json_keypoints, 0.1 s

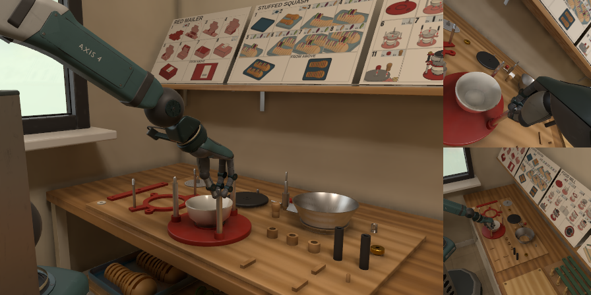R 329 -322 134, 6 -8 -99, 61 -78 10, 0, tips 16 39 124, 24 52 125, 7 55 126. Base. Camera -472 -366 382, 98 4 -18, 4 -100 0
{"arm": {"points": [321.4, -311.9, 253.4, 322.7, -314.0, 133.0, 335.0, -329.7, 135.1], "thumb": [15.8, 38.9, 123.7], "index": [24.2, 51.6, 125.0], "middle": [6.6, 55.1, 126.3]}, "base": [0.0, 0.0, 0.000]}

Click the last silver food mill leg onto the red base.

{"arm": {"points": [322.8, -310.3, 240.5, 322.7, -311.3, 120.1, 335.0, -327.0, 121.8], "thumb": [15.9, 44.2, 122.3], "index": [23.2, 48.7, 124.0], "middle": [5.7, 48.6, 123.2]}, "base": [0.0, 0.0, 0.001]}
